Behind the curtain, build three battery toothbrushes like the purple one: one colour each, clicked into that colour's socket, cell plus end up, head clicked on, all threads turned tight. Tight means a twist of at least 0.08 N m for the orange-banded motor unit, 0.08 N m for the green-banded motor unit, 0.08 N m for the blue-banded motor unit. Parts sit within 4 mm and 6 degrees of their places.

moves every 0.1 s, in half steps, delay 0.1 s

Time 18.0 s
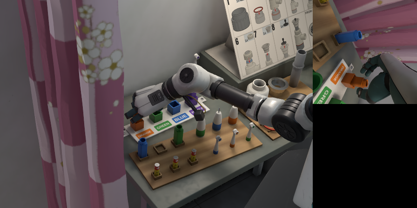C541 R494761537466580549418500443037t514520624i524572625m507572625r490540558l478541553e591714484

R555456455498504499500t501501500r500500503l501498505
R572464447498506499500r500500502l501498503
R584474443499508497500r500500502l501499503
R590482442499508497500r500500502
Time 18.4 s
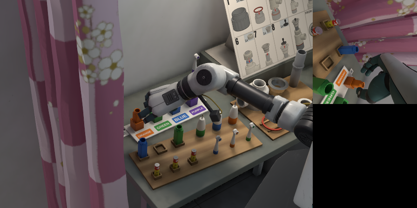C541 R505753527468581550416500446036t515521624i524572625m507572625r490540563l479539558e605718482

R591492448498506499500r500500502
R585502456498506499500r500500502l500500501
R561516474498506499500
R534522489
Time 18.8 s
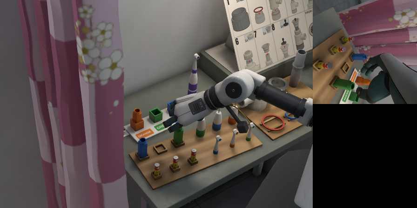C541 R523753517472581551413501450036t515521624i524572625m507572625r490540565l479539559e626717480

R512518501
R502506501
hold
hold
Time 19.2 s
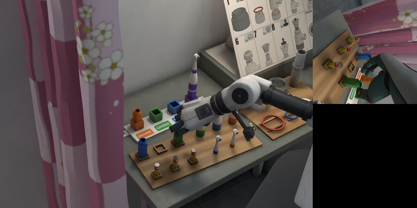C541 R526756517472582551413501451036t515521624i524572625m507572625r490540566l479539560e631717479

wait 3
R498498499
hold
R497498498
hold
R498498499
hold
R498504503502502501500
